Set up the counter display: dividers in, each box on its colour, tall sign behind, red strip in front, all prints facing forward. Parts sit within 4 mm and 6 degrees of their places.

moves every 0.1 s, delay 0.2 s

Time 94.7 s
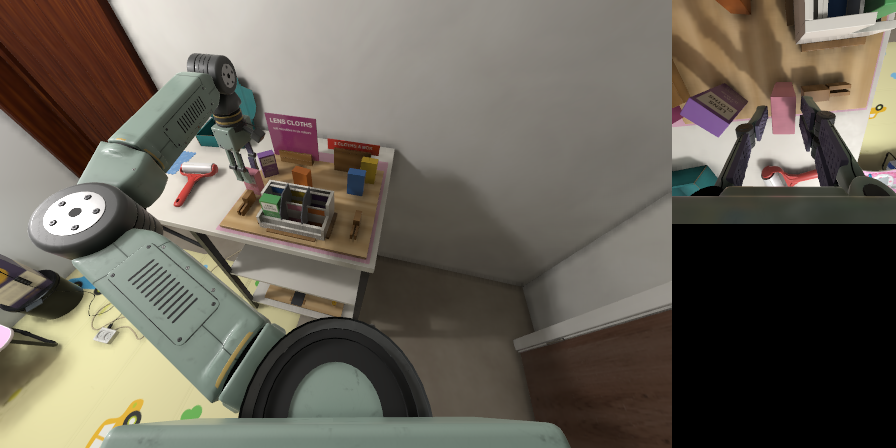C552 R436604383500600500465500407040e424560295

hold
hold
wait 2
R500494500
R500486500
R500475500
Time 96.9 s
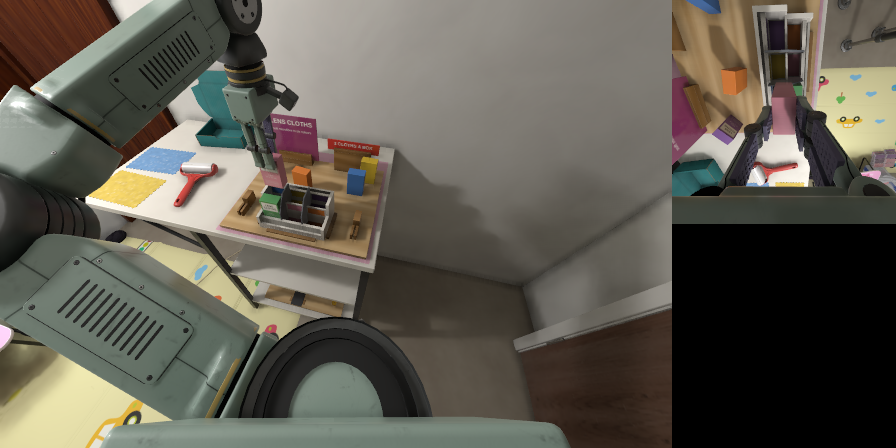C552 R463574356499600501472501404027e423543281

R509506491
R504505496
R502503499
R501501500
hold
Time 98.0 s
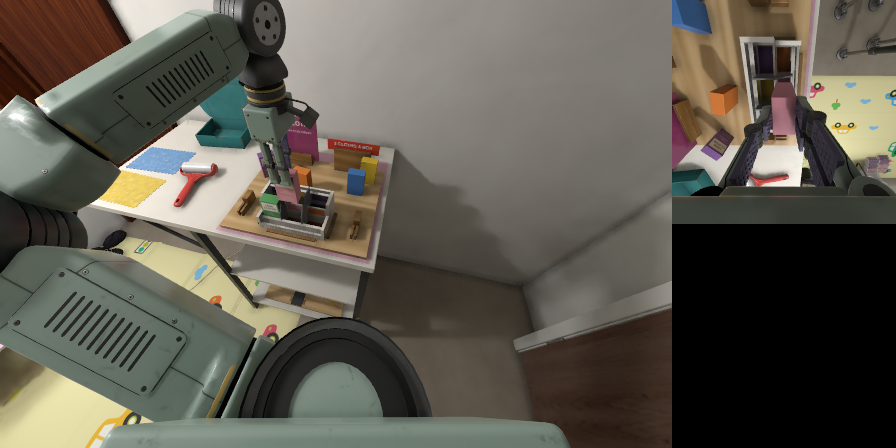C552 R471579349499600500475500403027e421544278

R500530500e495511498
R500532500
R500530500
R500526501
R500521501
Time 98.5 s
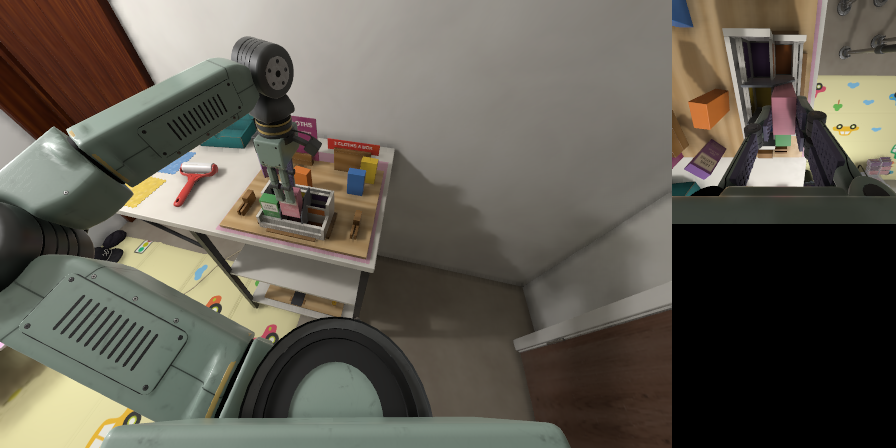C552 R471593349499600500475499403027e419548278

R501514501
R500508500
R500503500
hold
hold
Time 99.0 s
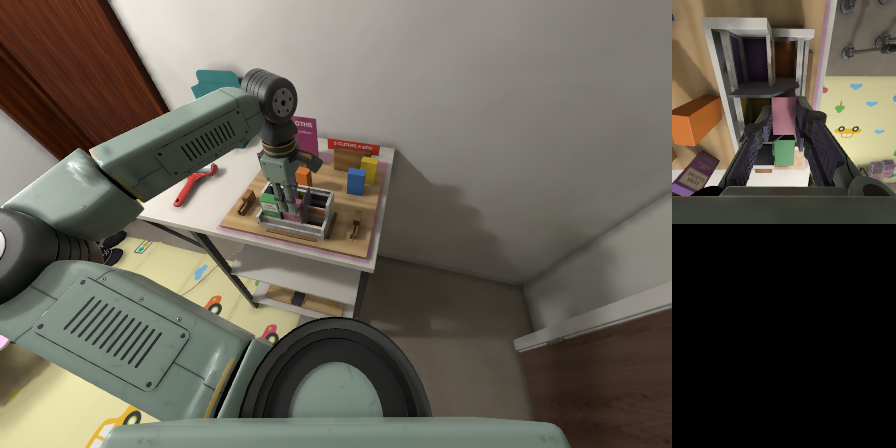C552 R471602349499600500475500403027e418553278

R500500500500500500508
hold
hold
hold
R500496500
R500490500
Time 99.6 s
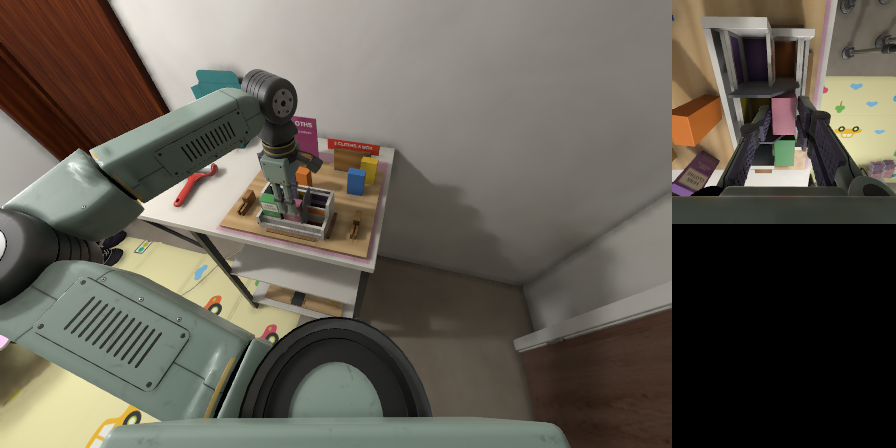C552 R471602349499600500475500403035e418553278

R501481500500501500500
R502472501500503500500
R505470504500507500528
R509474508500513500500
R515484511500520500500
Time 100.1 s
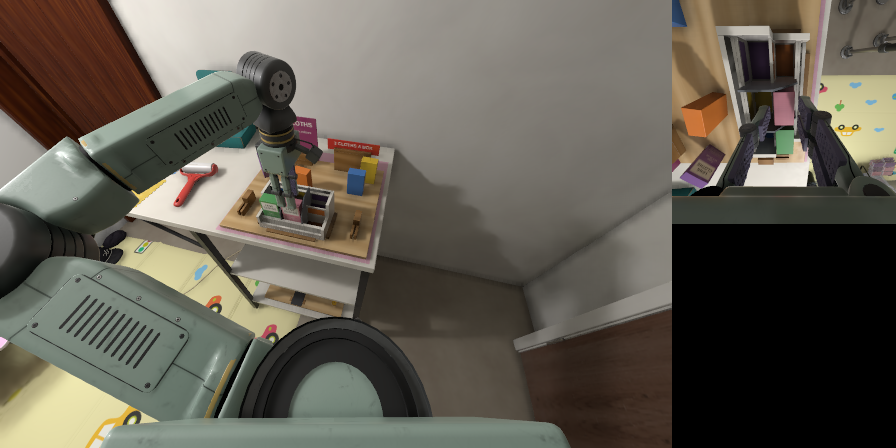C552 R472592350499600500472500404035e420548279

R519492514500526500500
R520498516500529500500
R522500517500531500500
R522500517500532500500e514502525
R522500517500531500500e515492519
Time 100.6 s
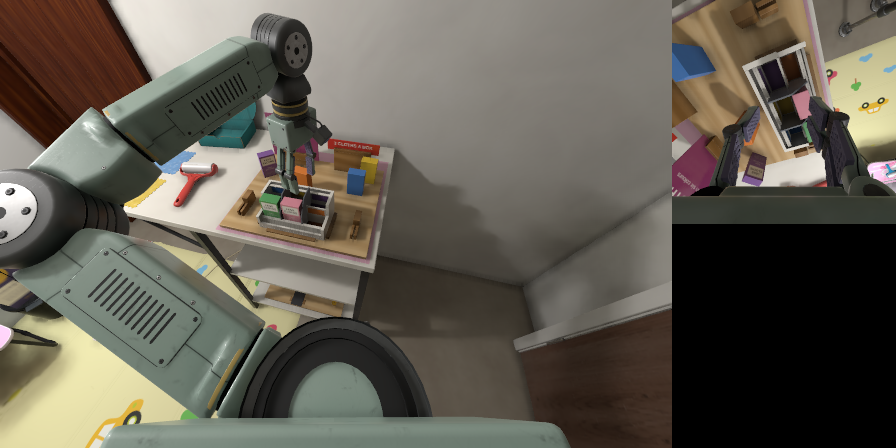C552 R480586356499600500438500422064e424549289

R522500517500531500500e516492518
R522500517500531500500e516500521
R523501517500532499500
R523501517500532499500
R521500515500530500500
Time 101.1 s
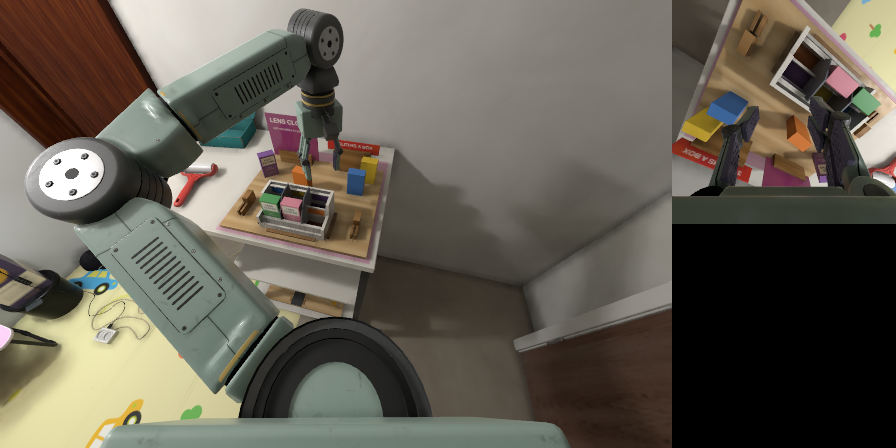C552 R493586366499600500403499476063e434549304

R518500514500527500500
R514500511501521500500
R509500507501514500500
R505500503500507500500
R502500501
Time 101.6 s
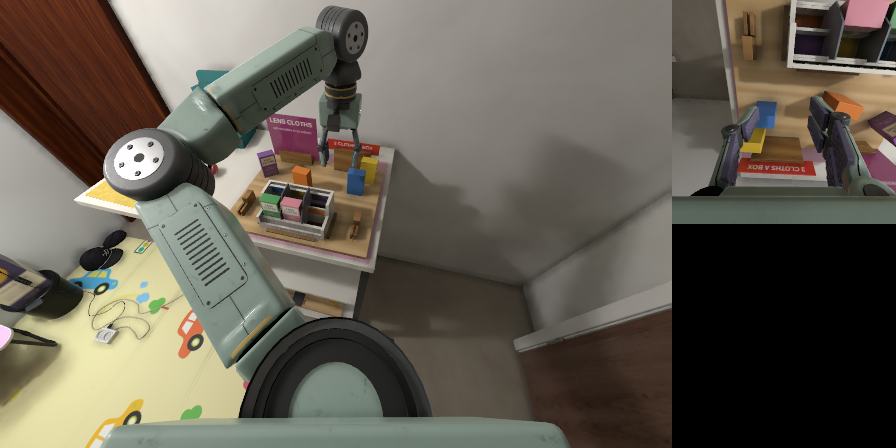C552 R502586373500600500402500522063e441552312

hold
hold
B503498500
B510491500
B519481500
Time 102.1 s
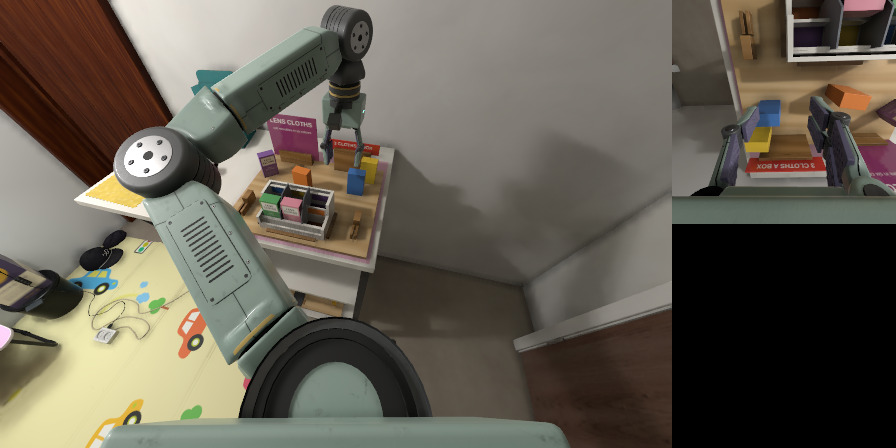C552 R504586374500600500404500528063e443552314

B528473500
B533468500
B534467500
B532468500
B525475499
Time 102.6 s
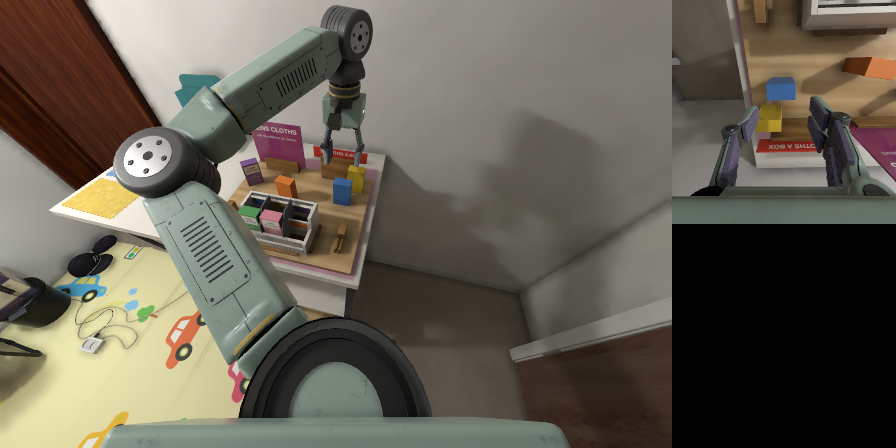C552 R504586374500600500404500528063e441552311

B516484499
B506494500
hold
hold
hold
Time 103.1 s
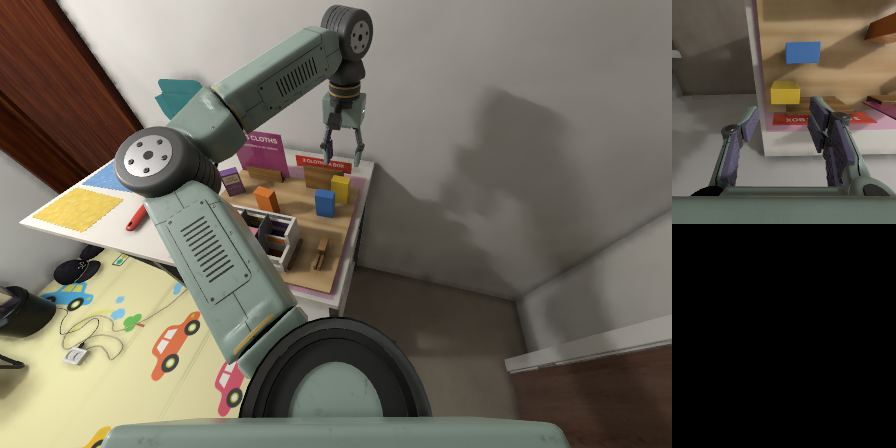C552 R503586374500600499404500528063e442552314

hold
hold
R500505500e498500498
R500512500e497497496
R499523500e494499494
R499530499e493506496
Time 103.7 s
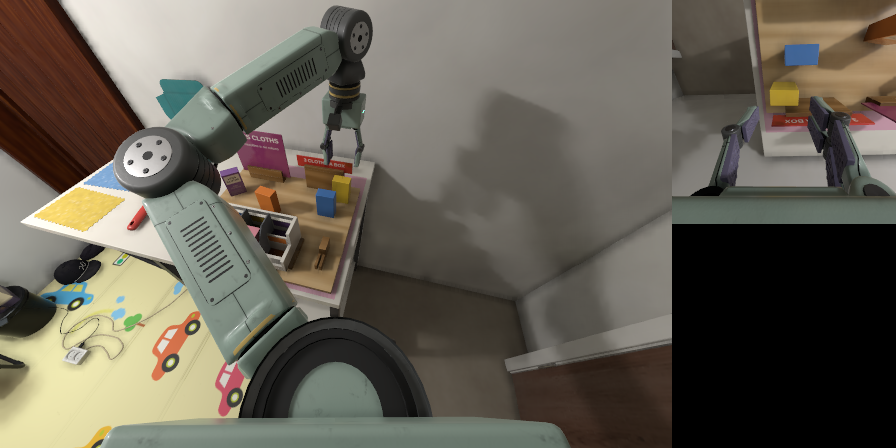C552 R504587374500600500404500528063e442552313

R500531499e494511499
R500527500
R500519500
R500511500
R500504500
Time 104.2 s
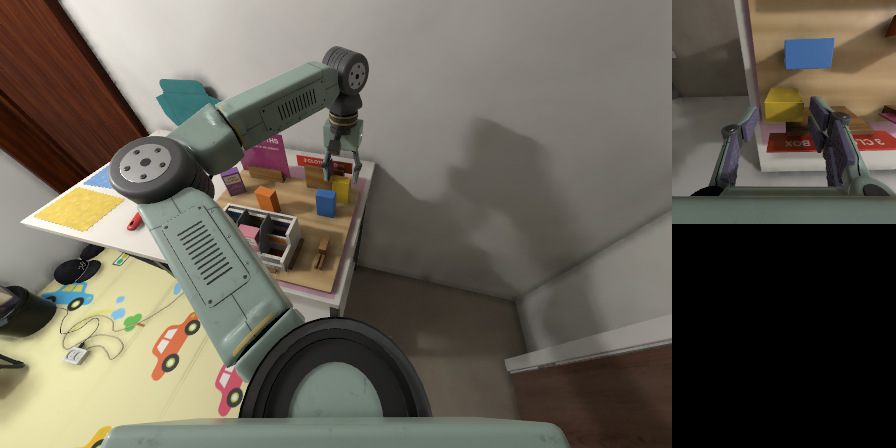C552 R503602374500600499404500528063e439556312

R500501500
hold
R500500500500500500484
hold
hold
hold
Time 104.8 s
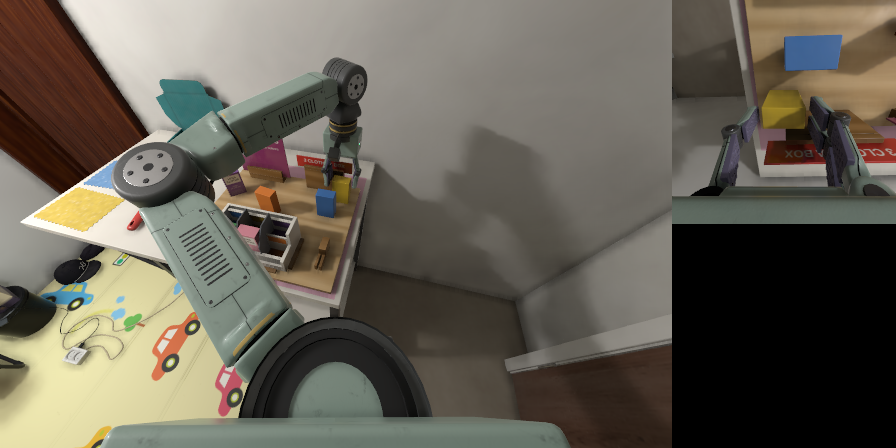C552 R503604374500600500404500528062e439556312

hold
hold
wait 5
R500500499
hold
hold
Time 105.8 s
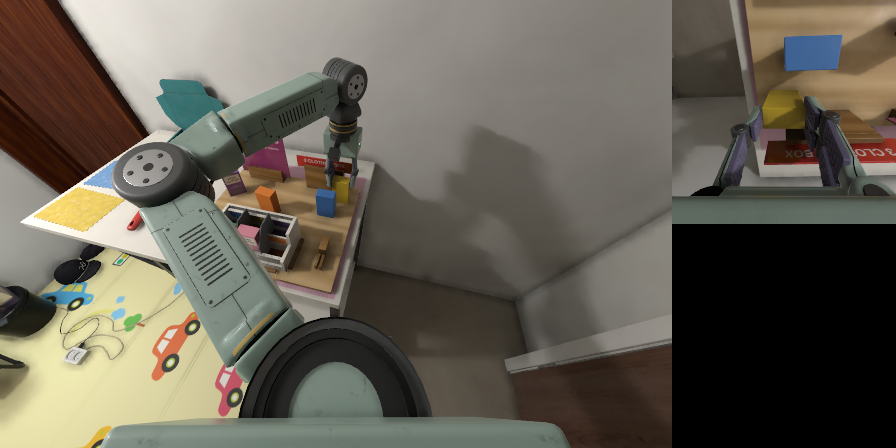C552 R503604374500600500404500528049e439556312

hold
R500494500
R500485500
R500473500
R500463500
R500459500500499500500
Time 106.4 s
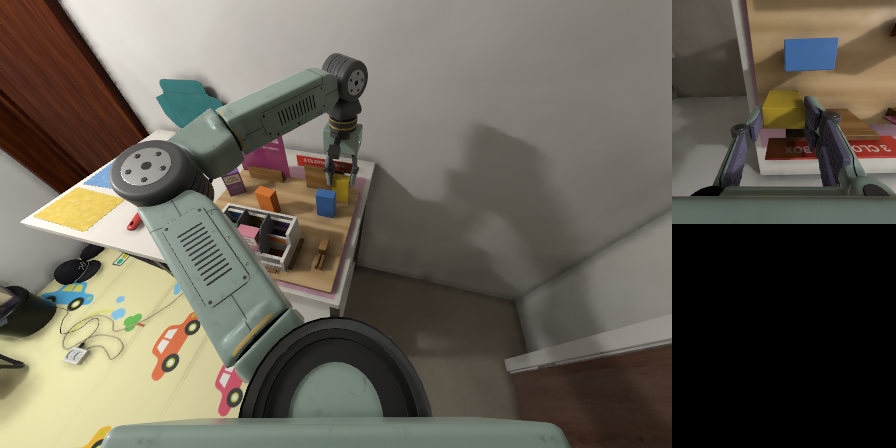C552 R503601373500600500404500528049e439555312

R498460499500497500500
R496465497500493500500
R493471495500488500500
R490479493500483500500
R487485491500478500500
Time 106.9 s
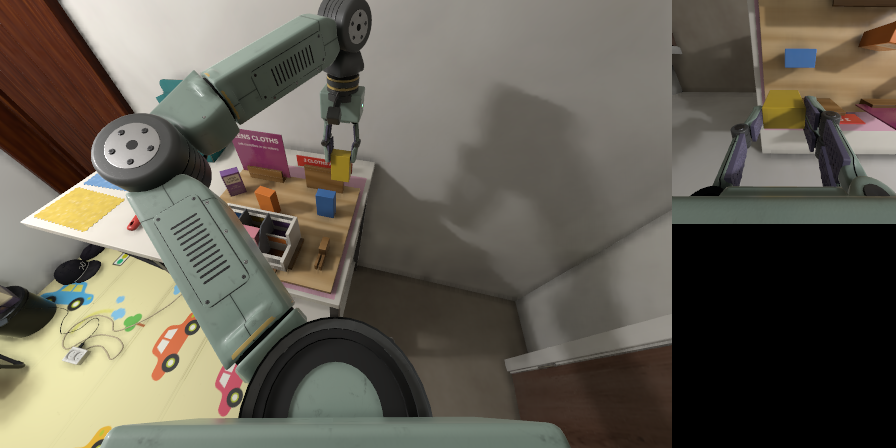C552 R502581373500600500403500523049e442545311

R485493489500474500500
R483497488500471500500
R483499487499470500500
R483500487499469500500e490488478
R482500487500468500500
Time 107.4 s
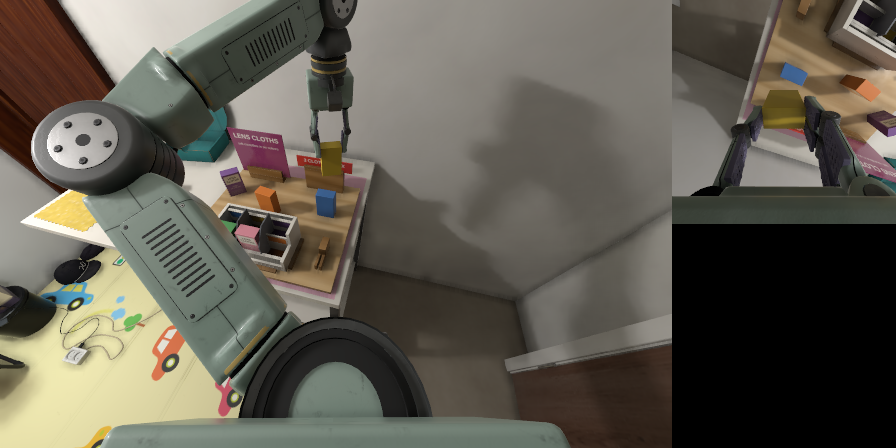C552 R495574368500600500402500480049e438539303

R482500487500469500500e488498481
R482500486500468500500e486505485
R482500487499468500500
R482499487499468500500
R482500486500469500500e490499481
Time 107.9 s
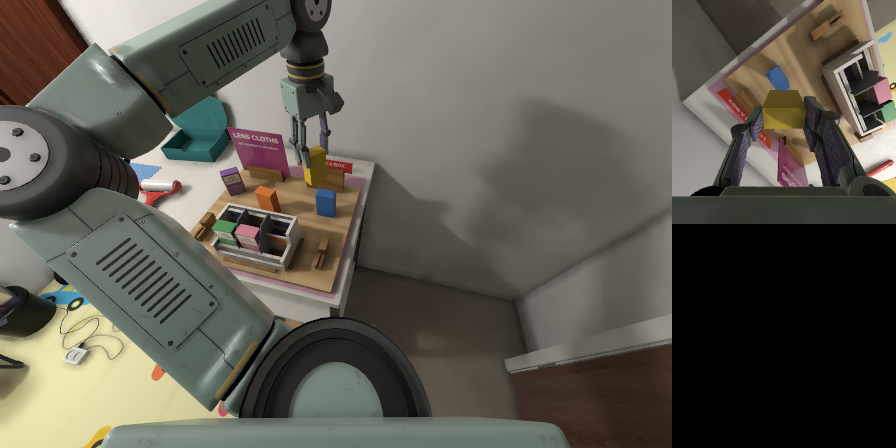C552 R485574360500600500435500424049e431536290

R482500487500469500500e489505484
R482500487499469500500e491501482
R483500487499469500500
R482500487500468500500e493498480
R482500487500469500500e491505483
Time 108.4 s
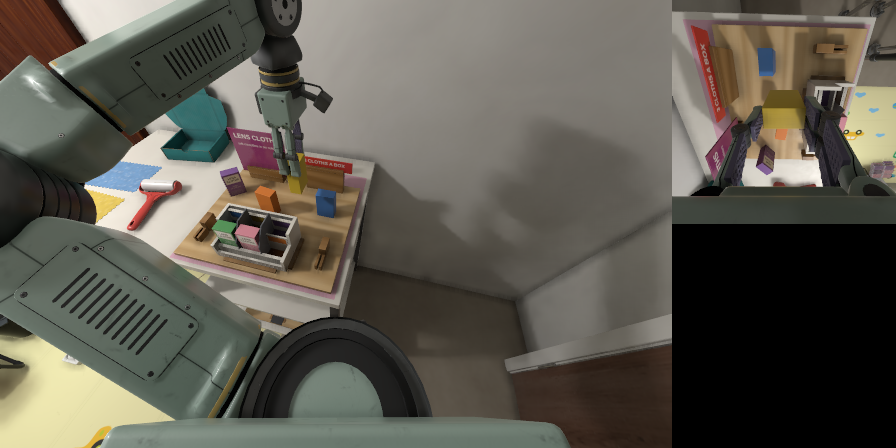C552 R475574352501600500488500401049e426535279

R482500487499469500500e490509485
R483500487499469500500e491509486
R482500487500469501500e492507485
R482500486500468501500e493504482
R482500486499468500500e494503481
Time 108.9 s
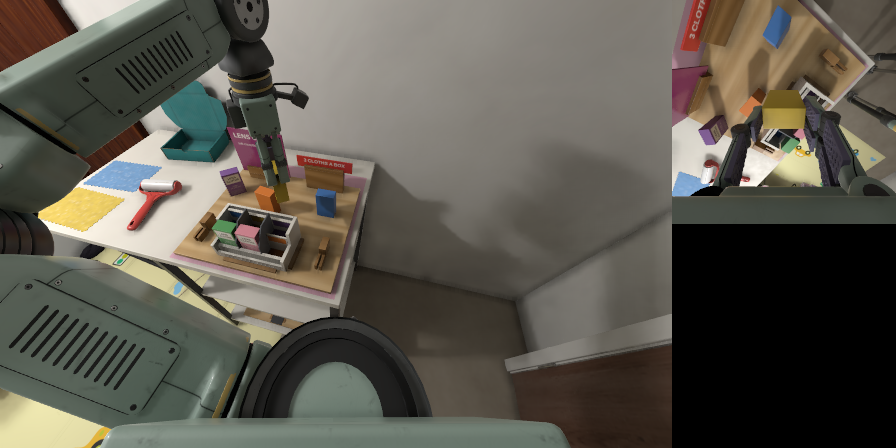C552 R465574345501600500546499411049e421539270

R482500487499469500500e494505483
R483500488500471500500e495504483
R485502489500473500500e495505485
R488504491500478500500
R491506493499483500500
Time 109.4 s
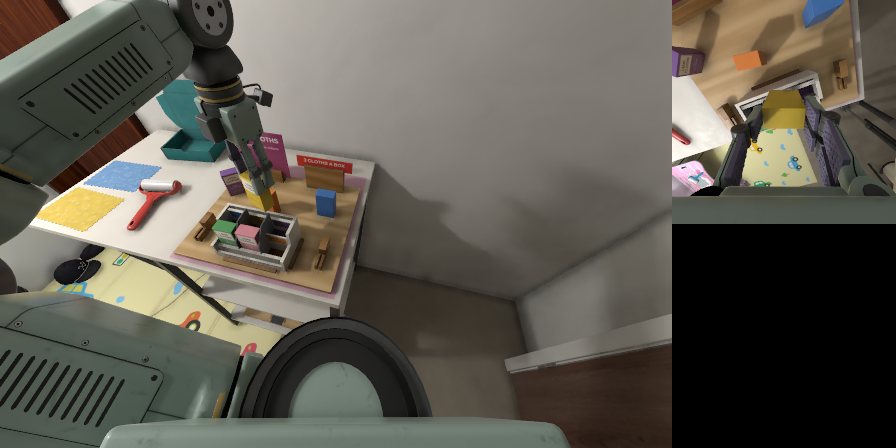C552 R456574339500600500584499446049e418541262

R493507495499487501500
R496506497500492501500
R498505498500496500500
hold
hold
